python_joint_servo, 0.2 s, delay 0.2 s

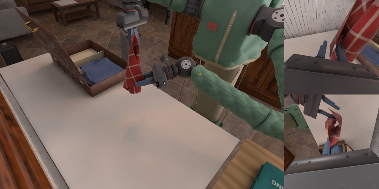R joints 110 39 -93 107 107 -95 -21, 716 -106 423, 0 0 -100, 100 -1 0, 2. L joints 59 38 -66 126 20 -53 52, 747 -41 280, 74 -60 -30, -62 -78 0, 29. Torso joints 685. Base. Camera 1146 394 736, -52 -53 -67, -72 69 1
right.servo_j([1.922, 0.682, -1.621, 1.872, 1.871, -1.650, -0.370])
right.gripper.move(0.002)
left.servo_j([1.030, 0.668, -1.150, 2.193, 0.348, -0.919, 0.913])
left.gripper.move(0.029)
torso.move(0.685)
base.move(0.000, 0.000, 0.000)

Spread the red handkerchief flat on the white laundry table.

right.gripper.move(0.000)
